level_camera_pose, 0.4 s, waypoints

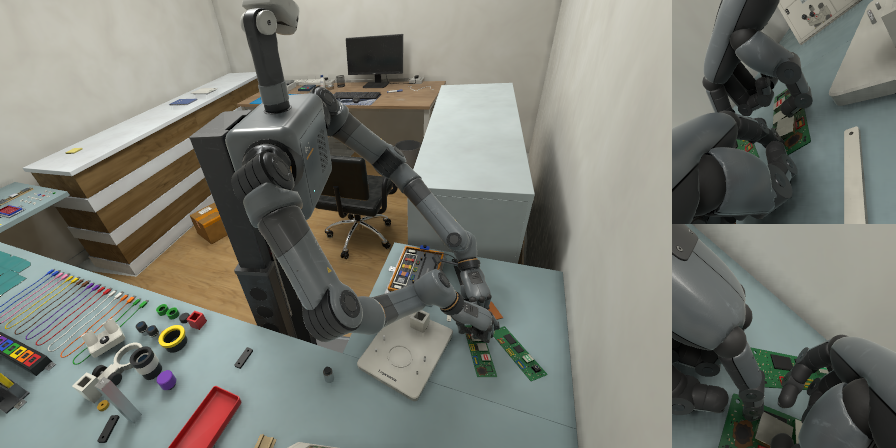R 290 859 607, 10 100 -2, 94 -10 -33, 11, tips 17 28 107, 26 66 109, 6 44 75, -13 40 66. L 307 883 694, 2 97 -23, -12 23 97, 0, tips 35 -77 94, 30 -110 121, 6 -40 64, -13 -37 59. Base. Camera 877, -7 58 81, 99 12 0
R573715402510600498594490467011t500500500i500500500m500500500r500500500 L577721423502597477488523597000t500500500i500500500m500500500r500500500 B500500500

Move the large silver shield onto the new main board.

R573715401511599498593489464011t500500501 L577726426501599485488515598000i497532506
